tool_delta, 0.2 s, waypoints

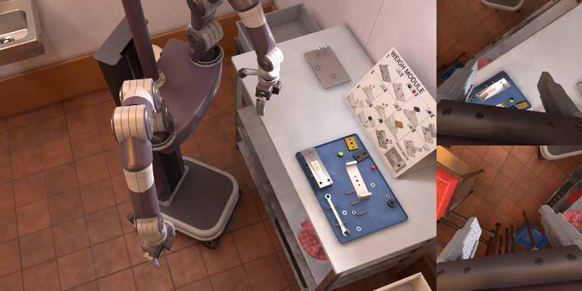R -223 1253 364, 0 100 0, 43 0 90, 94. L 121 1202 873, 0 100 0, 43 0 90, 94. Base. Camera 1496, -4 87 50, 100 4 0

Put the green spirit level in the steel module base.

R501500500500500500500 L501500500500500500500 B507508454
